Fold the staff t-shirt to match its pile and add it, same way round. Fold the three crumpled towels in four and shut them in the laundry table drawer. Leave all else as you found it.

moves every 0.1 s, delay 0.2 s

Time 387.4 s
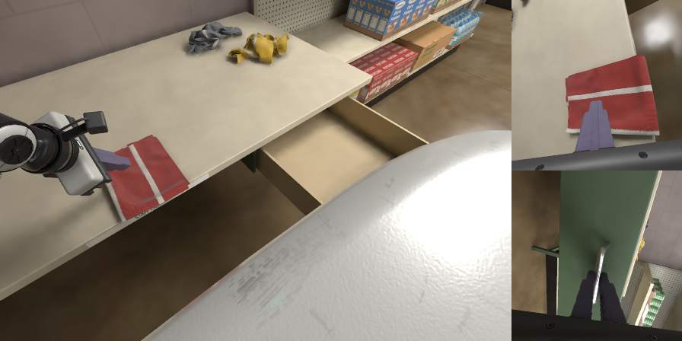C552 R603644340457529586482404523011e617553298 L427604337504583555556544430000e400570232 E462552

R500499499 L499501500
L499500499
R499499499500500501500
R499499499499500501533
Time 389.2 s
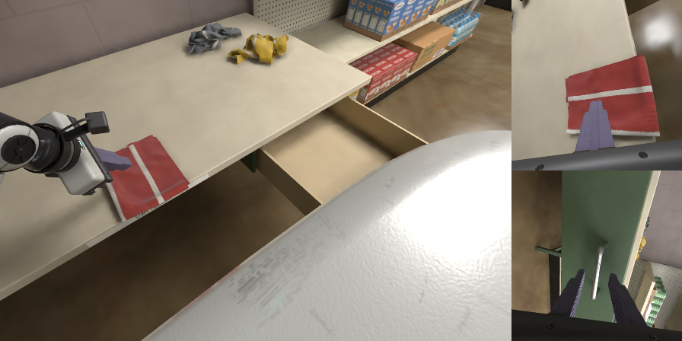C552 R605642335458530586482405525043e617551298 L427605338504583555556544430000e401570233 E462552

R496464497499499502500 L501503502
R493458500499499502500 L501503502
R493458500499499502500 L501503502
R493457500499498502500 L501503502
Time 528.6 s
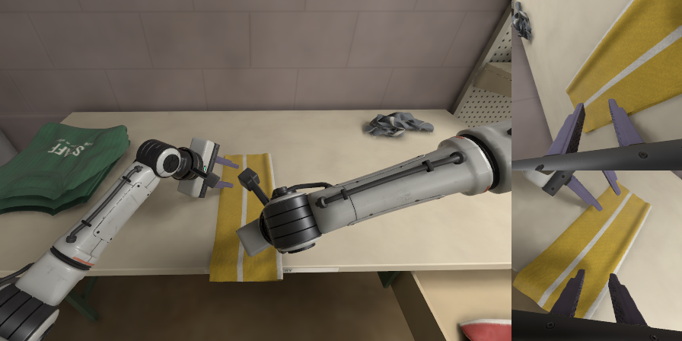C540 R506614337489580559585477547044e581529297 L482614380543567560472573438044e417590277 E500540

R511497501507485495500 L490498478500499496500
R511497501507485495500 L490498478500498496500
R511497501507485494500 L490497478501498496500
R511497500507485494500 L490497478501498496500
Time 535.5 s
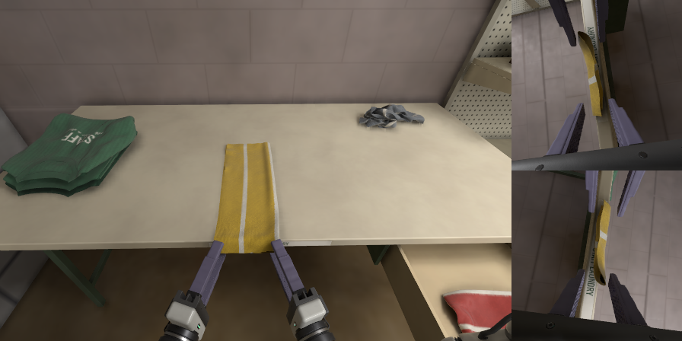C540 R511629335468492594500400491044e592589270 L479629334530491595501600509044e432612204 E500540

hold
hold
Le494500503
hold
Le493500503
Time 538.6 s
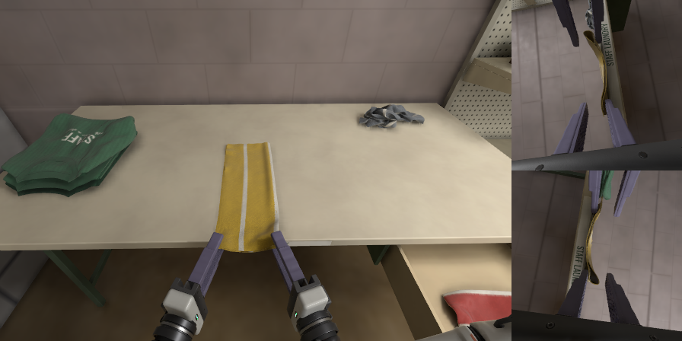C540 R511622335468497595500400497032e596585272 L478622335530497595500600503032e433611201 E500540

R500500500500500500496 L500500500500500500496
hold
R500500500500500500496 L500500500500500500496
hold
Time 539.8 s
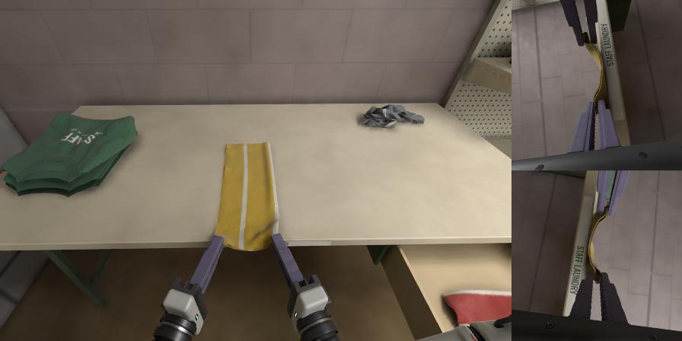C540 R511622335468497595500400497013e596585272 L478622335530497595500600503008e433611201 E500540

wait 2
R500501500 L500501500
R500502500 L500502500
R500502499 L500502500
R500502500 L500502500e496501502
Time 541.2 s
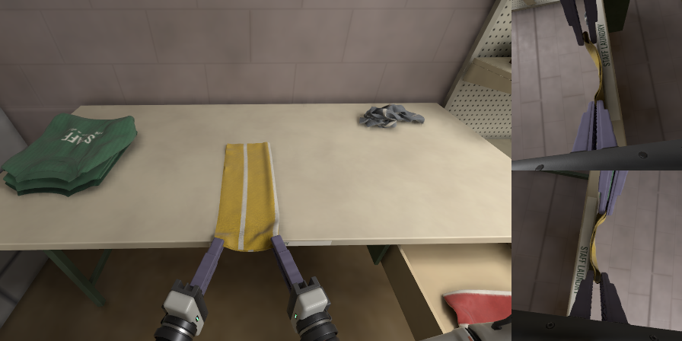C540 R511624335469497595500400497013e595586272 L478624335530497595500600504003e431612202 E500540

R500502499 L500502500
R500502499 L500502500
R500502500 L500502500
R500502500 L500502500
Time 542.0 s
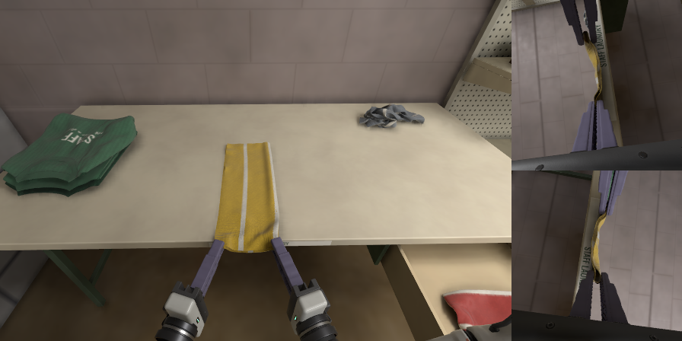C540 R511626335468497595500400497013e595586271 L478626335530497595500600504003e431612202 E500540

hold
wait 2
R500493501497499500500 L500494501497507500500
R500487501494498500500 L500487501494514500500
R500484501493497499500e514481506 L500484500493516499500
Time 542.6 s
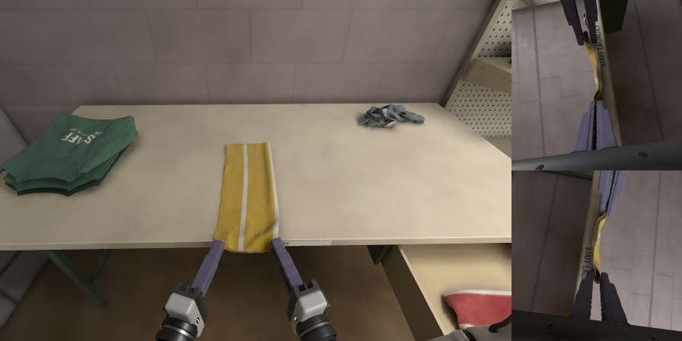C540 R511625335468498595501400498013e596585271 L478625335533498594500600502003e427612203 E500540

R500484501494497499500 L501484500493515499500
R500481500493498500500 L501480500492510500500
R501477500492500500500 L500477499491504500500
R501475499491500500500 L500476498491500500500
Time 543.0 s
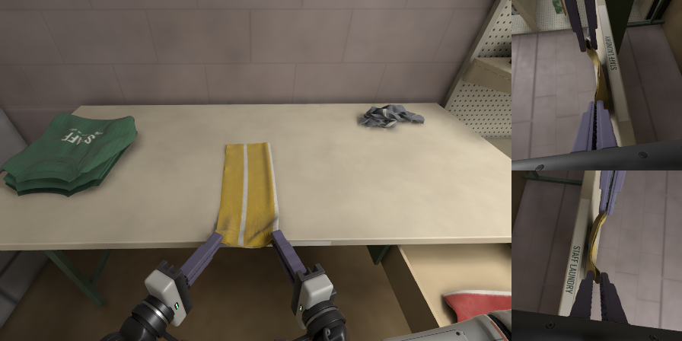C540 R511617335464509593500400509013e602578273 L479617335552508585500600490003e408608211 E500540

R500475499491500500500e509479506 L500476499492500500500e522508496
R500476499491500500500e507479507 L500475499492500500500e520507503
R499476499491500500500e506480506 L500476499491500500500e516507509
R500477497492500500500e505480506 L500478497491500500500
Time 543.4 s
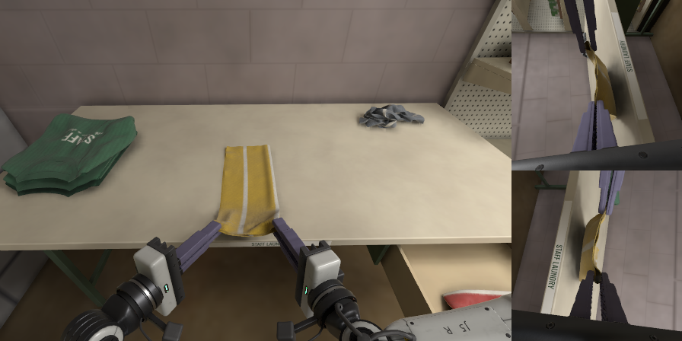C540 R511606335465522591500403524012e607569275 L479606334552519583500597477003e415610210 E500540

R500479494491500500497e504480506 L500479495491500500500
R500480494491500500497 L500480493491500499500
R500480494491500500497 L500480493491500499500
R500480494491500500497 L501480494490500500500
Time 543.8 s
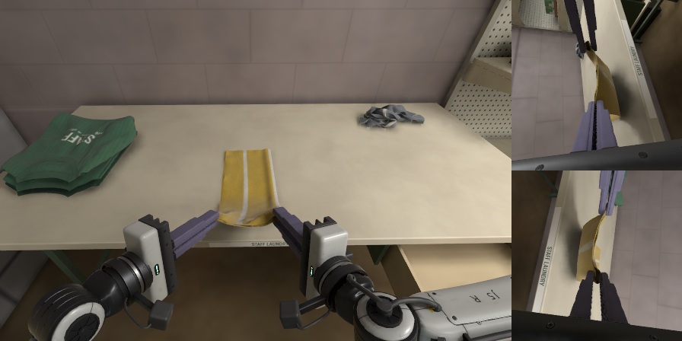C540 R511597333464534587500407537012e609560278 L478597332552530580501593464003e420613217 E500540

R500480493491500499497 L500480494490500500500
R501481493491501499500 L500481493491500500500e507500534
R500480493491500500497 L500481493491500500500e507498536
R500480493491500500500 L501480493491500500500e506494541
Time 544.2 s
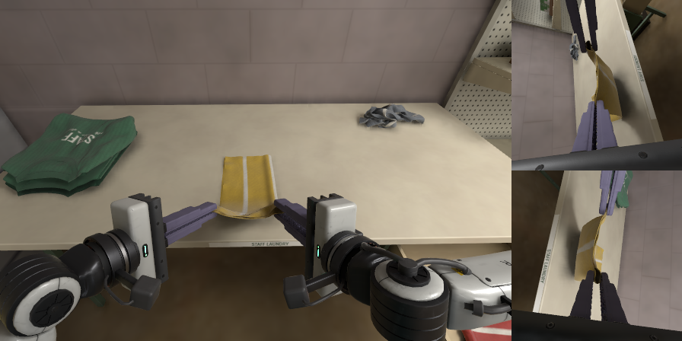C540 R511588330465546581499413549012e609551280 L478588329552541575501587451003e422613230 E500540

R501480494491500500500 L500479493491500500500e505491543
R500478493492500500500 L500478494492500500500e505488543
R500476493494500500500 L501476494493501500500
R499476493494500500497 L501475494494501500500e499481543
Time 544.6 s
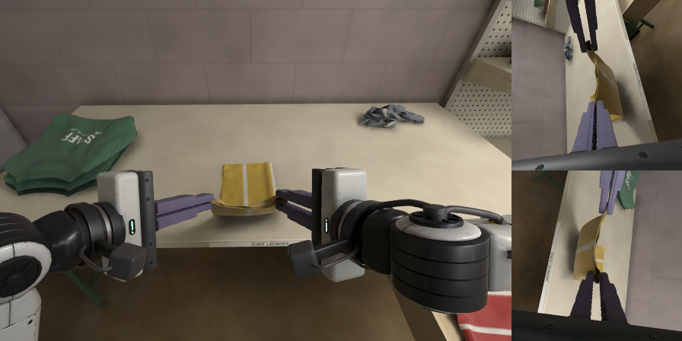C540 R511578327465556575499420560012e610541281 L478578326552551569501580440003e425610248 E500540

R500475494494500500500 L500475493494500500500e492477542
R500475494495500500500 L500476493494500500500e489473541
R500475494495500500500 L500475494494500500500e490471539
R500475494494500500500 L500475494494500500500e493469536
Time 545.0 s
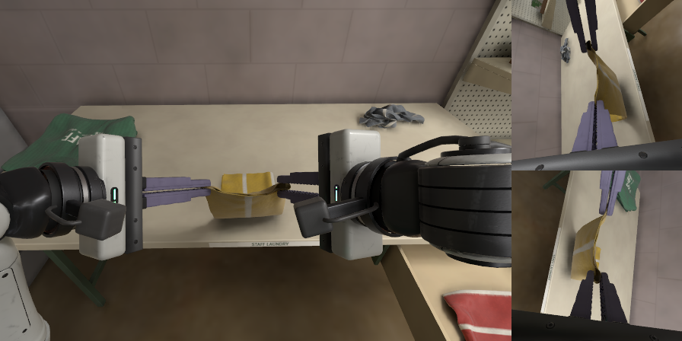C540 R511567324465562570499425566012e610532281 L479567323552557564501574433003e423600267 E500540

R500476494494500499500 L500477494495501500500e487467530
R500486496 L500486496497501500500e487478517
L500495499e494492505
R500500500
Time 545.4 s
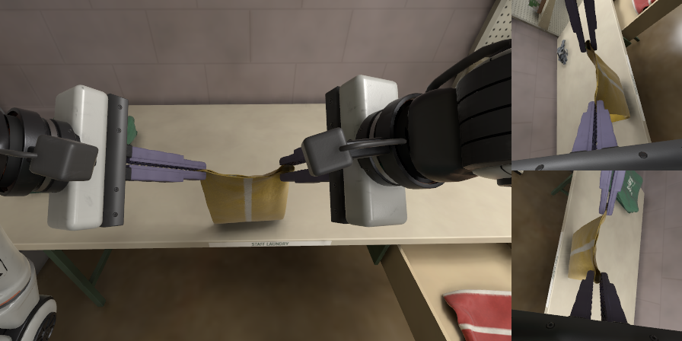C540 R511558321465568565499431572012e609525281 L478558321552561559501569428003e418587279 E500540

hold
hold
hold
hold
hold
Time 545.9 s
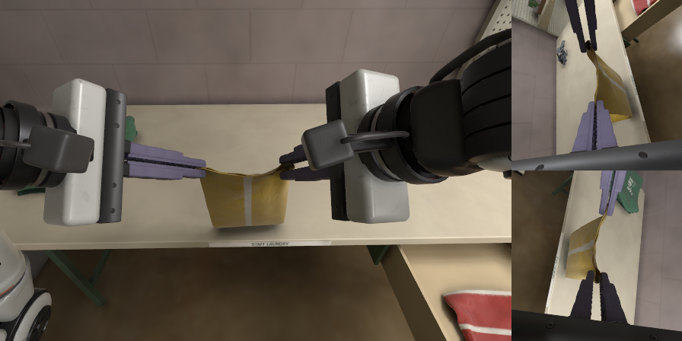C540 R511558321465568565499430572012e608525281 L479558321553561559501569428003e417587279 E500540

hold
R500507506497500500500 L500507505498498502500e492496500
R500513511495500500500 L499513510495496504500e485491502
R500515513495500501500 L498515513494496505500e483488503
R499515512495500501500 L499515512495496504500e484488502
R499515512495500500500 L499515511495496504500e486488503
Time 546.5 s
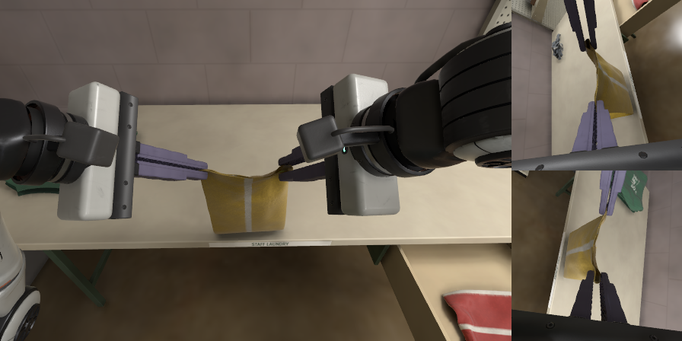C540 R511562325465571561499435576012e609528281 L478562325547567558500565424003e413584280 E500540

R499515512495500500500 L499515512495496504500e487487504
R499515514495500500497 L499515514495498502500e487490500
R500515516496500500500 L499515516495500501500e486491498
R500515517496500500500 L499515516495500500500e486491498
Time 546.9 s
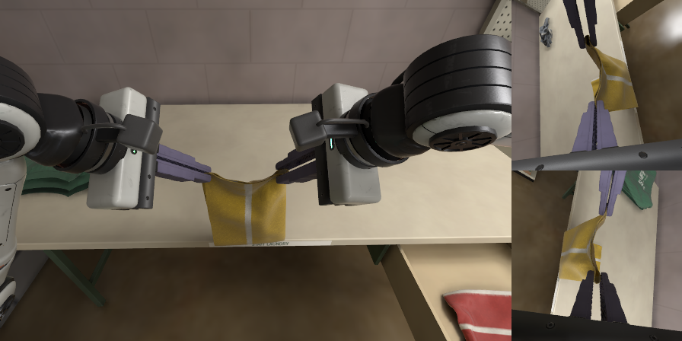C540 R510569331465576555499441581012e607531283 L478569330540574555501559419003e407579281 E500540

R500514517496500500500 L500515516496500499500e488492498
R499514516496500500500 L500514517496500499500e494496499
R499515516496500500500 L500514517496500500500
R500516517 L500515517
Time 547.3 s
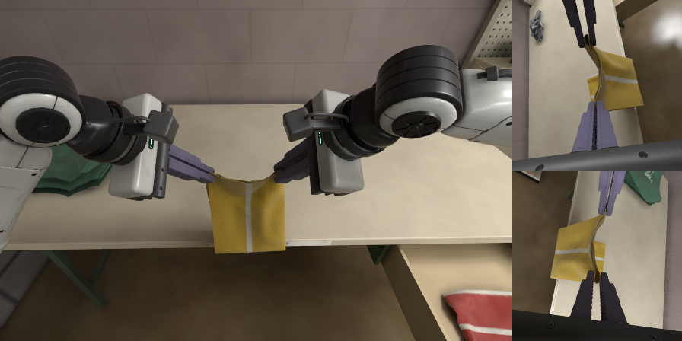C540 R510576338465579550499447585011e606534285 L478576338540577549501553415003e402576281 E500540

R500517517499500500500 L499517517499500500500
R500516517 L499517516
R500516517 L500516516
R500516517500501500500 L500517517500500500500
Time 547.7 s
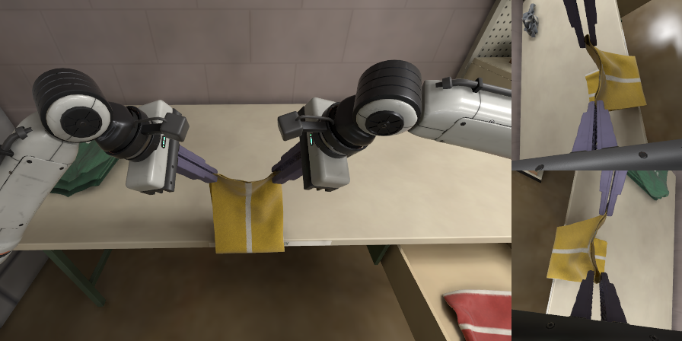C540 R510583346465581547499449586011e603538286 L478583345540579547501551414003e403577280 E500540

R499517517 L500517517
R499517517499500500500 L499517517
R500517516 L499517516499500500500
R500518515e496505502 L500518515
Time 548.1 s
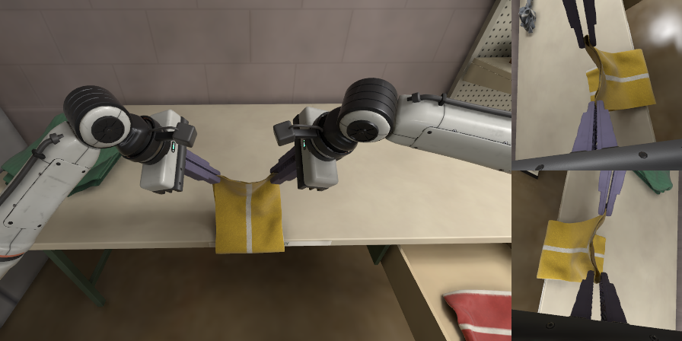C540 R510590353465581547499450587011e601541288 L478591353540579547501551414003e404579279 E500540

R500519515 L500519514
R500520514500500500500 L499520514
R499521513 L499521514
R499520514 L500520514499499500500
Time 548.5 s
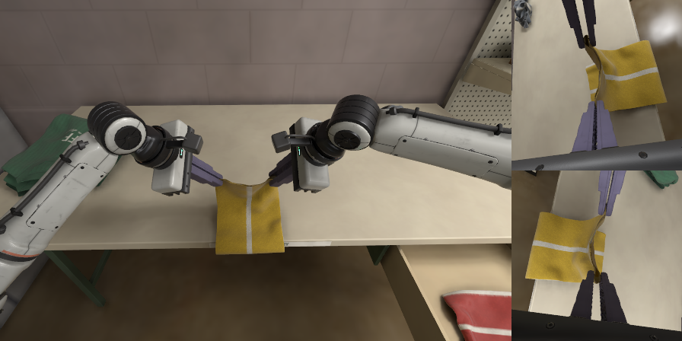C540 R510600360465582546499451587011e598545289 L478600359540579546501549413003e406581279 E500540

R500520514499500500500 L500520514
R500520514 L500520514
R500519513 L499519513
R500511508 L500511508
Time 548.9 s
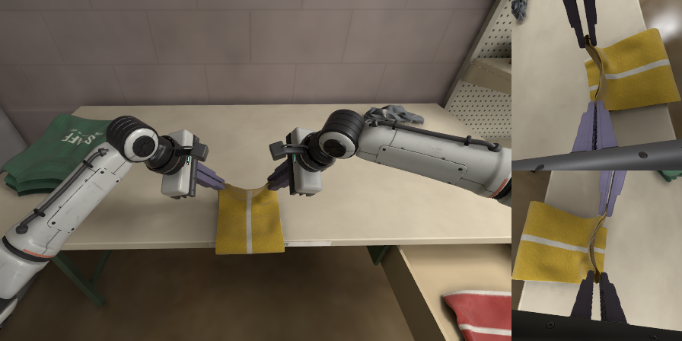C540 R510609366465582545499452588011e594549291 L478609366540580545501548413003e409582279 E500540

L500503502500500500500
hold
hold
R500500500
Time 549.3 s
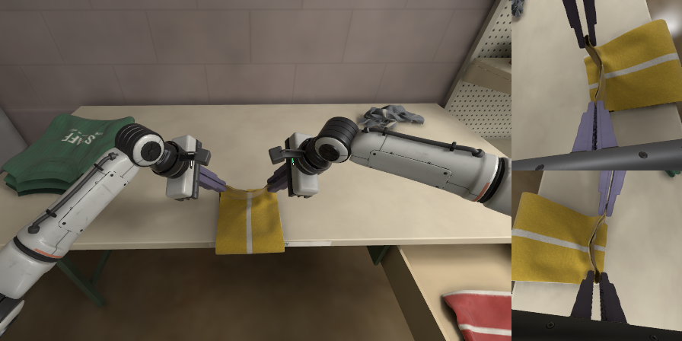C540 R510612368465582545499452588011e593551291 L478612368540580545501548413003e410583280 E500540

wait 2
R500505503 L500505503
R501510505499500500500 L499510506499500500500
R501513506 L499513506
R500512507499500500500 L500511506499500500500
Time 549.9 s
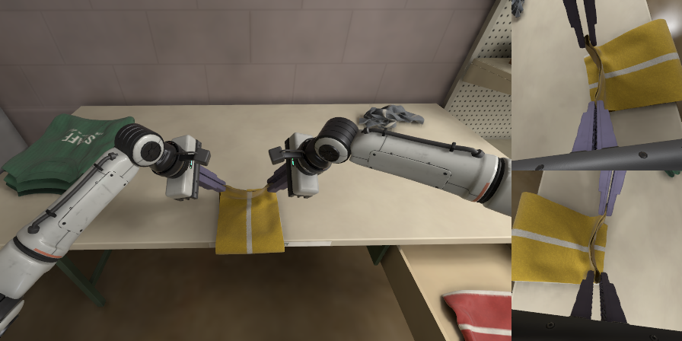C540 R510613369465582545499452588011e592552292 L477613368540580545501548413003e410583280 E500540

R500511506498500500500 L500510506498500500500
R500509506498500500500 L500509507498500499500
R500508506498500500500 L500509506498500499500
R500508506 L500508506498500500500
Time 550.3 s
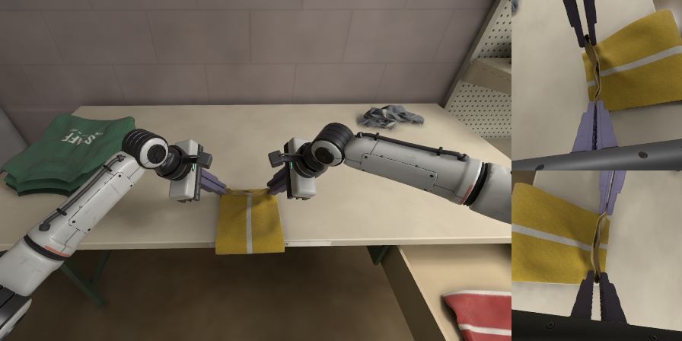C540 R510618371465583543499454589011e589554292 L477618371540581543501546411003e412583281 E500540

R500505503499500500500
R500502501
hold
L499501500
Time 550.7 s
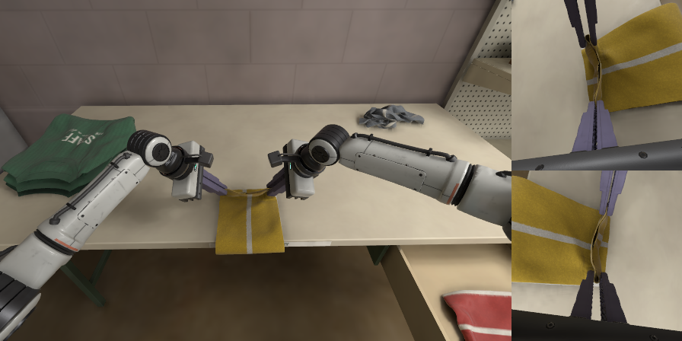C540 R510621373465584541499456590011e586555293 L477621373540582541501544410003e414582282 E500540

hold
R501500500500500500517 L500500500500500500519
L500500500
R500500500
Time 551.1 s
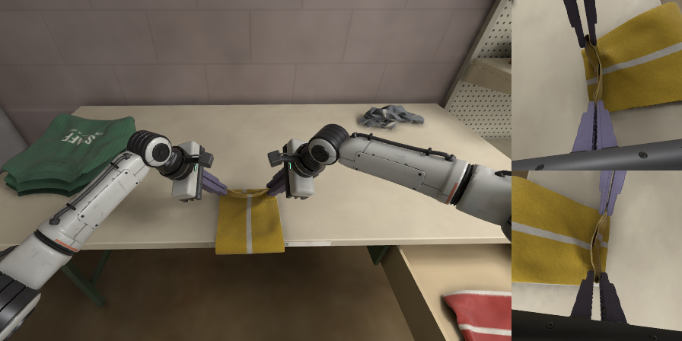C540 R510621373465584541499456590011e587555293 L477621373540582541501544410003e414583282 E500540

hold
hold
hold
hold
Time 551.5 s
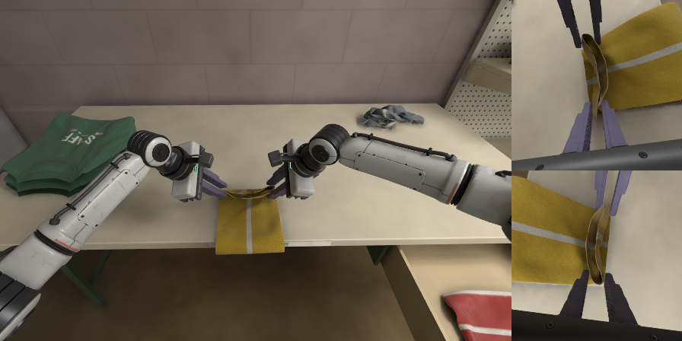C540 R510621373465584541499456590028e587555293 L477621373540582541501544410022e414583282 E500540

hold
hold
hold
hold
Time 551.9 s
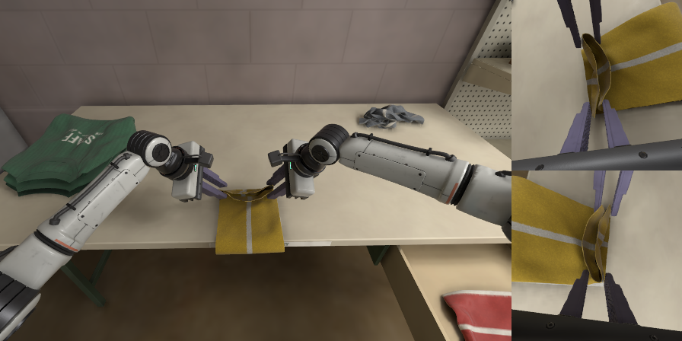C540 R510621373465584541499456590028e587555293 L477621373540582541501544410022e414583282 E500540

hold
hold
R502494502 L498494501
R505488503 L495488503
R506485504 L494485504
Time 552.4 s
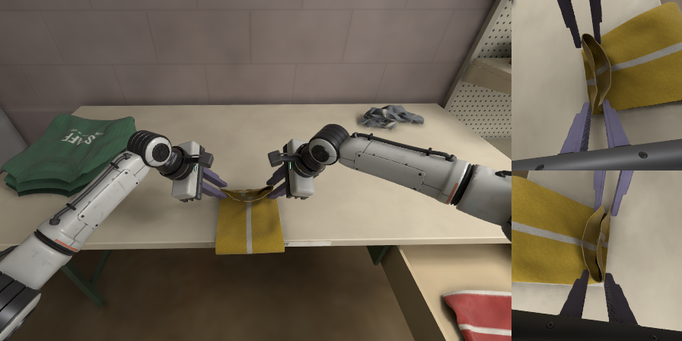C540 R510620374465584541499456590028e587555293 L477620373540582541501544410022e414582282 E500540

R506485503 L494486503
R508486503 L492486502
R510487502e506491500 L490486502
R511487502e508489499 L489487502
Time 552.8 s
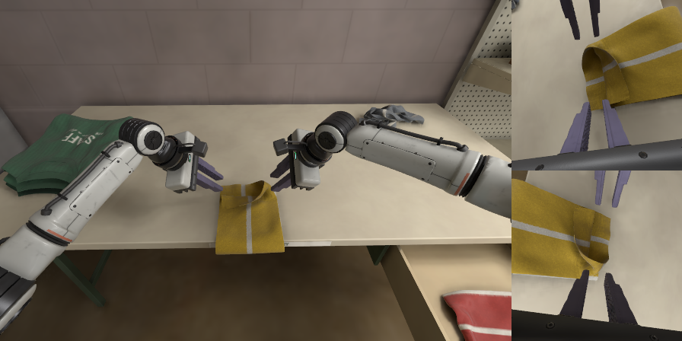C540 R514613375465584541499456590028e589552293 L474614375540582541501544410022e412579284 E500540

R512487502e507492499 L488487501
R511487501 L488487501
R510487501 L490488501
R506493501 L494492501
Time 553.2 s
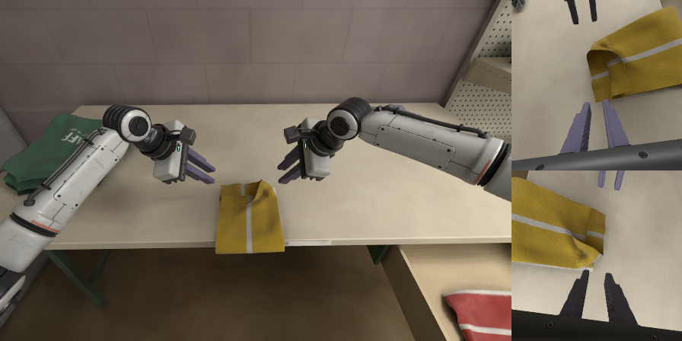C540 R519607376465584541499456590028e592548292 L469607375540582541501544410022e410576284 E500540

hold
hold
R500500500
R500500497501501499516
R497499483507501498500
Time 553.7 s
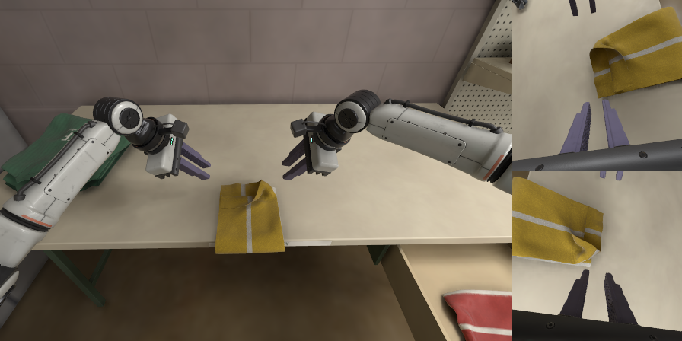C540 R520605376465584541499456590028e593547292 L467605376540582541501544410022e409575284 E500540

R493498467513501498500
R491497457515502498500
R490497455516502498500
R489497455516501498500
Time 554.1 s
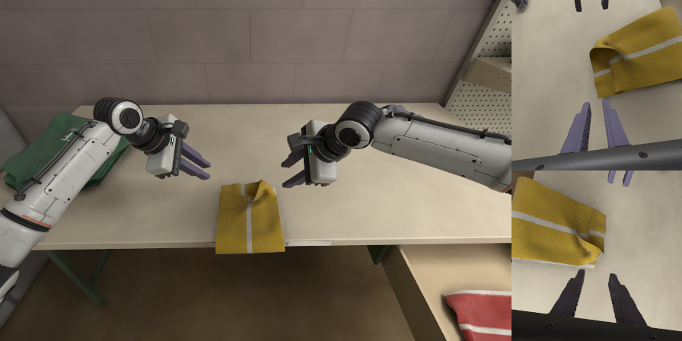C540 R518605366468579552499444583044e602548286 L467605376540582541501544410022e409575285 E500540

R489497457516501498500
R489502465516502498500
R488508474515502499500
R487512478515502500500
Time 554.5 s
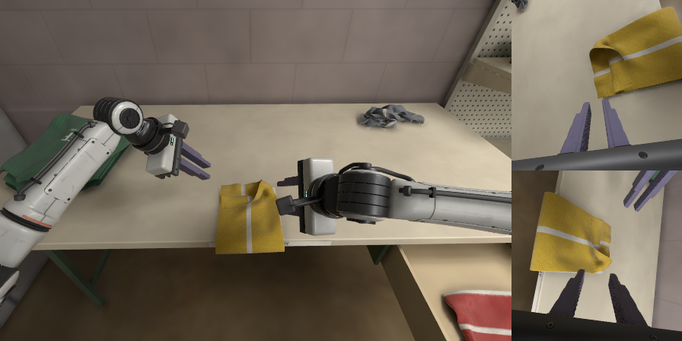C540 R514604347472565571499426567044e605556282 L467605376540582541501544410022e409576285 E500540

R487512478515502499500
R487512478515502499500
R487512478515502499500e479530497
R488512478515502499500e477529496
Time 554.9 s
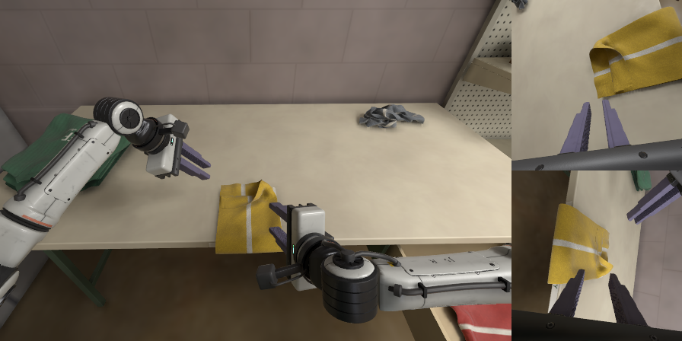C540 R508609337475547585500413549044e598570281 L467605376540582541501544410022e409575285 E500540

R488512478515502499500e476530494
R489516484515502500500
R491520491514501500500
R492522494514501500500
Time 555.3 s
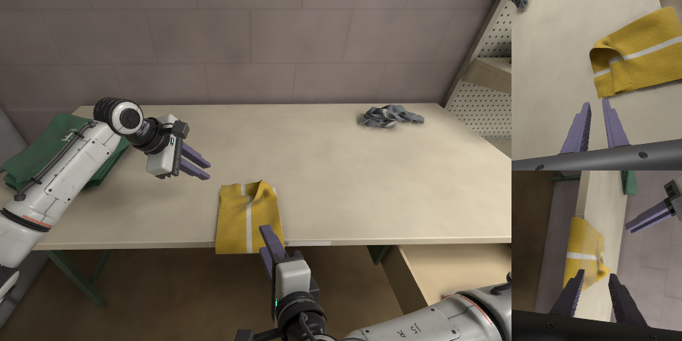C540 R503615327479527594500404528044e588583278 L467605376540582541501544410022e409576285 E500540

R492522495514501500500
R492522494513501500500
R493521494512501500500e475517490
R496513496508501500500
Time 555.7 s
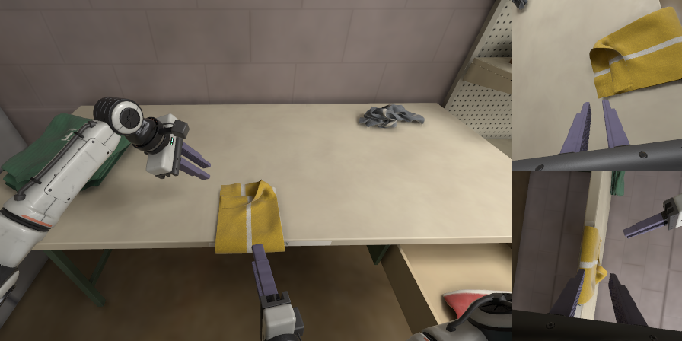C540 R499624324481506598500400506044e579593273 L467605376540582541501544410022e409575285 E500540

R498505499
R500501500
hold
hold
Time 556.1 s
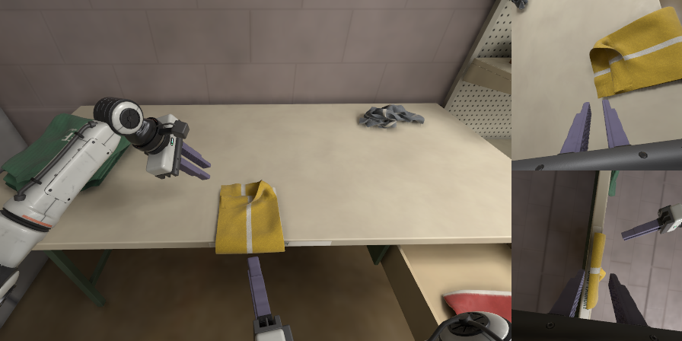C540 R498629323482496598500400496044e574596272 L467605376540582541501544410022e409576284 E500540

R500500502
R499500505
R499500506
R499500506501500500500
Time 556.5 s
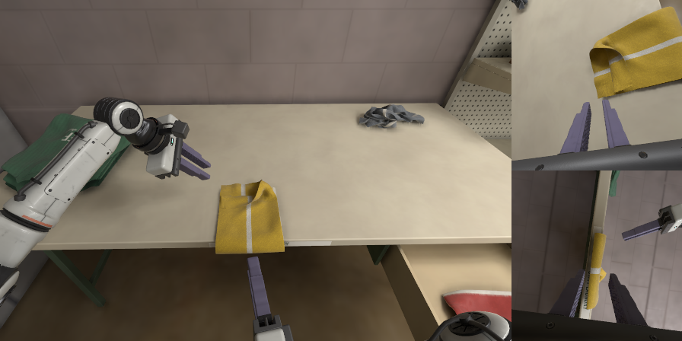C540 R497629323482497598500400497044e574596272 L467605376540582541501544410022e409576284 E500540

R499500506
R499500505
R499501505
R499500506
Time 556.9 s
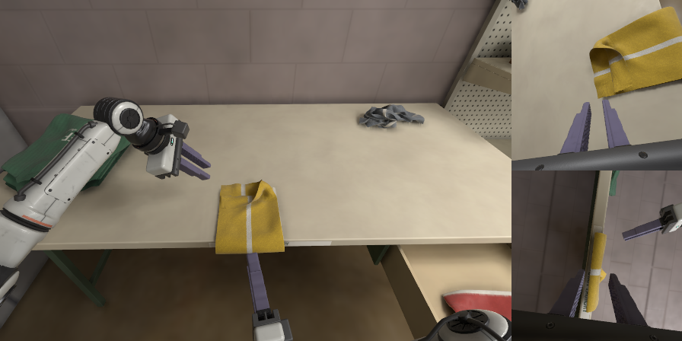C540 R497629326482496598500400496044e574595272 L467605376540582541501544410022e409576284 E500540

R499500506
R499500505
R499500505
R499500506501500499500
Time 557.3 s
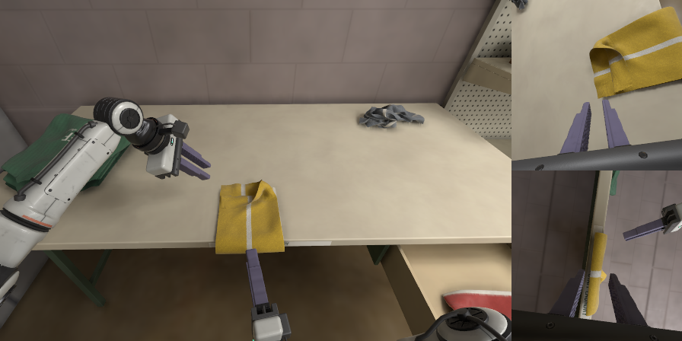C540 R497629328482496598500400496044e573595273 L467605376540582541501544410022e409576284 E500540

R499500506
R499500505
R499500505
R499499505
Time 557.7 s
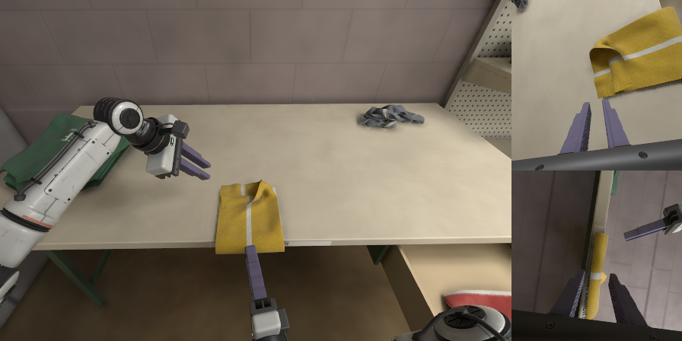C540 R496629331482495598499400495044e573594273 L467605376540582541501544410022e409576284 E500540

R499499505
R499499505
R499499505
R500497504
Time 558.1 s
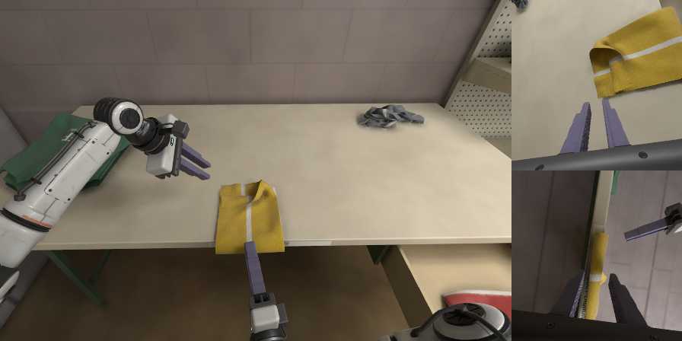C540 R496629333482495598499400495044e572594274 L467605376540582541501544410022e409576284 E500540

R500496502499500500500
R500495501
R500494501499500500500
R500494500
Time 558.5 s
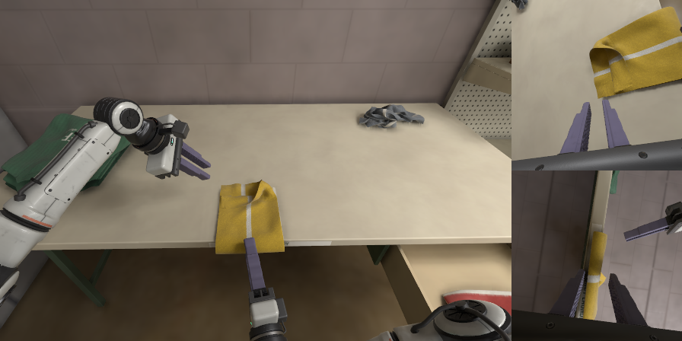C540 R495628334482496598499400496044e573593275 L467605376540582541501544410022e409576284 E500540

R500495500499500500500e502495505
R500495500
R500494500499500500500
R500495500
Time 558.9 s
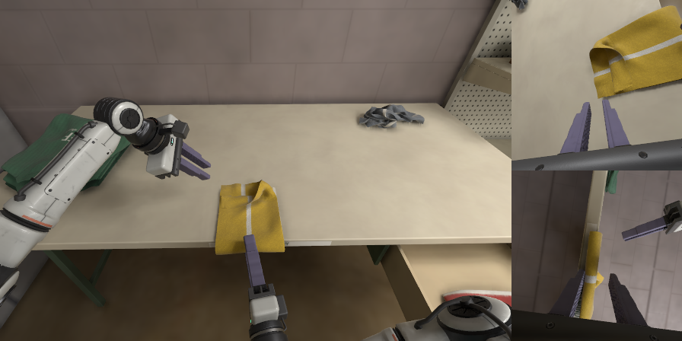C540 R496625335482498598499400497044e574591277 L467605376540582541501544410022e409576284 E500540

R500496500 L500500500
hold
hold
hold
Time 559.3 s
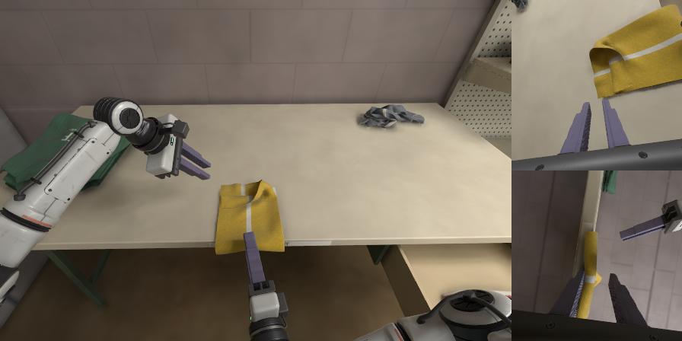C540 R496623335482498598499400498044e575591277 L467605376540582541501544410022e409575284 E500540

R500501501499500500496
R500502501
R500502501
R500503500500500501500
hold
